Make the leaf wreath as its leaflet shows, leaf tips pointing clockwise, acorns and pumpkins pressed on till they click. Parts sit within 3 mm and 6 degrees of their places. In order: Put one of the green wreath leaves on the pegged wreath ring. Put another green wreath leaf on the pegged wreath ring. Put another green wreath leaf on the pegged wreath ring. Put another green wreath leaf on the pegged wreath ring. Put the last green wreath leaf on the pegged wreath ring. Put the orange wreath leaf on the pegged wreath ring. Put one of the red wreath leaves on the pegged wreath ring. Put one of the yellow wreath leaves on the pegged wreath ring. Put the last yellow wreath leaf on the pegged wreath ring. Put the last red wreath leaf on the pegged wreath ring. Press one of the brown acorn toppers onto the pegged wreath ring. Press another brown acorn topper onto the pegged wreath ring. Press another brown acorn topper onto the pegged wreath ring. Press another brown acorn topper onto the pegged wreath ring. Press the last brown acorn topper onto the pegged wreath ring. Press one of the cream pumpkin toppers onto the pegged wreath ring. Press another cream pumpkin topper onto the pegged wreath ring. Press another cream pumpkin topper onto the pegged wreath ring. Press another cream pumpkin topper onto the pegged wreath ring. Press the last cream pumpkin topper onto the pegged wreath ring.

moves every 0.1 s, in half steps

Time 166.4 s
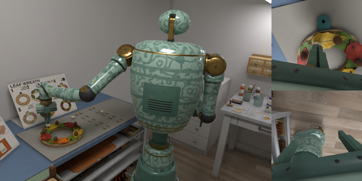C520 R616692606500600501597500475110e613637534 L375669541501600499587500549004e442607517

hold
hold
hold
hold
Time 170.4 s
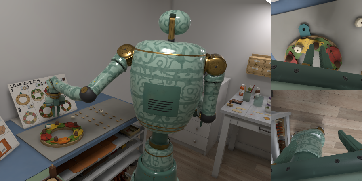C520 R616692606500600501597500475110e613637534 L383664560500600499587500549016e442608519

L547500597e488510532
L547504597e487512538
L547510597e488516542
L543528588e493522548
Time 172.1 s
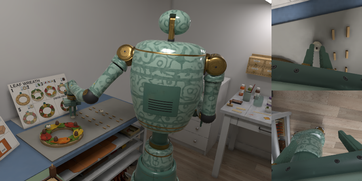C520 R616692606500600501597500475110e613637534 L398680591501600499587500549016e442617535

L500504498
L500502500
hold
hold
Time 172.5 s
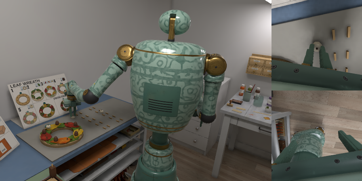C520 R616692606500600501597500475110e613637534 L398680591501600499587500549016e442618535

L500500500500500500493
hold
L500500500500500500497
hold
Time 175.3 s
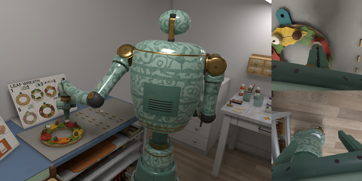C520 R616692606500600501597500475110e613637534 L399669558501600499587500549004e453613512

L500508500
L500512500
L500516500
hold
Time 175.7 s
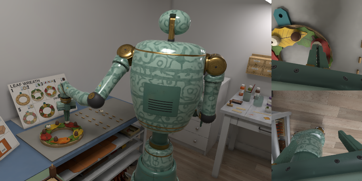C520 R616692606500600501597500475110e613637534 L399672558501600499587500549004e454614513

L502504500
hold
hold
L500510500500500498500
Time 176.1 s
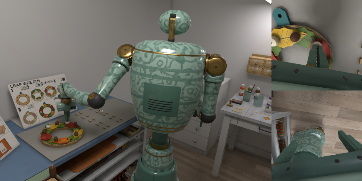C520 R616692606500600501597500475110e613637534 L399672558500600499587500549004e454614513

L500520500
L500522498
hold
L500508498
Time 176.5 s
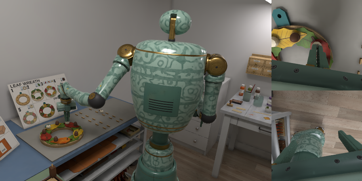C520 R617692606500600501597500475110e613637534 L399673558501600500587500549004e454614513

L500496498
L500492498
hold
hold
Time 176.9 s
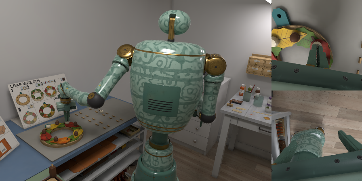C520 R616692606500600501597500475110e613637534 L399672558501600500587499549004e453613513

hold
L500498500
Le505506505
L500500500
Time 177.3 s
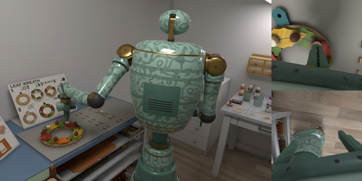C520 R616692606500600501597500475110e613637534 L399672558501600500587499549004e454614513

L500502500
L500502500
L500500498500500500512
hold
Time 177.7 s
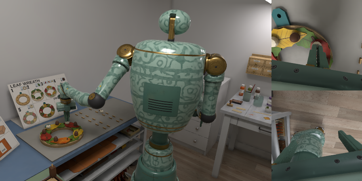C520 R616692606500600501597500475110e613637534 L399673558501600500587499549015e454614514

hold
hold
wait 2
L505478505
L511458515
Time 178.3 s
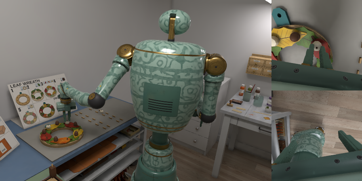C520 R616692606500600501597500475110e613637534 L399671559501600500587499549016e454614513

L527456541
L548470569
L562484584e487508522
L567494590e487514530
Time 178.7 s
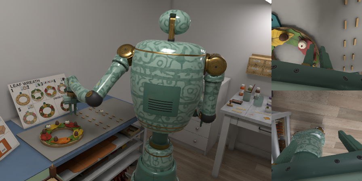C520 R616692606500600501597500475110e613637534 L408665571501600499587500549016e451612514

L570498588e484516535
L570498586e483514539
L573500585e481514545
L573500585e480514551
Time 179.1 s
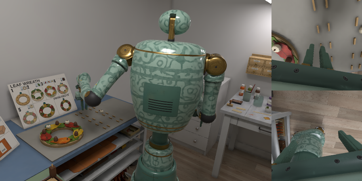C520 R616692606500600501597500475110e613637534 L422664589501600499587500549016e447615522

L575500581e481516555
L578498580502502500500e482514559
L580498578e485514564
L579498576e487514571
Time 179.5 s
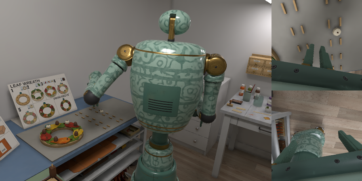C520 R616692606500600501597500475110e613637534 L438664606500600499588500548016e443618535

L581500574e492514576
L584500573500500498500e498514580
L586500571e506516581
L587498568e513516583
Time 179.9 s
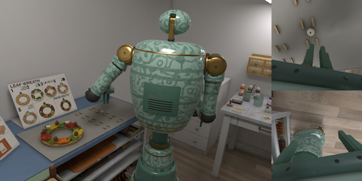C520 R616692606500600501597500475110e613637534 L456664621500600499588500548016e443621551

L589498566e522516583
L591498567e532516583
L592500565e542518582
L595500561e554518578
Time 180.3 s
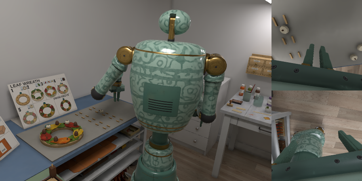C520 R616692606500600501597500475110e613637534 L474664635500600499588501548016e449624569

L595500559e561516574
L595498557e568512571
L598502556e573510564
L598508554e579508558
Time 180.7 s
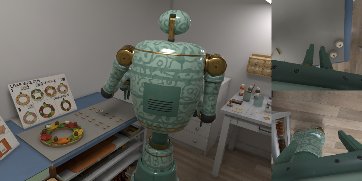C520 R616692606500600501597500475110e613637534 L494665647500600499588500548016e462627584

L592526546
L581540540
L554546525
L526544512
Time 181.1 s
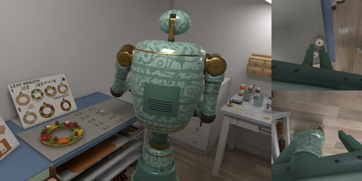C520 R616692606500600501597500475110e613637534 L510672655500600499588501548016e476627592

L508528502
hold
hold
L500500500
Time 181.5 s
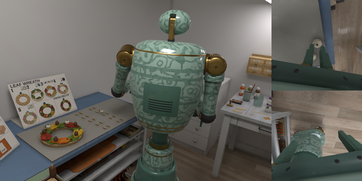C520 R616692606500600501597500475110e613637534 L511675655500600500588500548016e476628592

L500502500
L500510502
L501518504
L501520502
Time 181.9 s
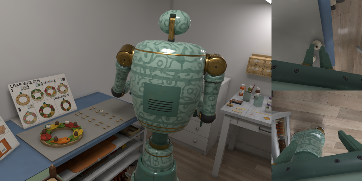C520 R616692606500600501597500475110e613637534 L511678656500600500588500548016e477628592

L500516500
L500510500
L500504500
hold
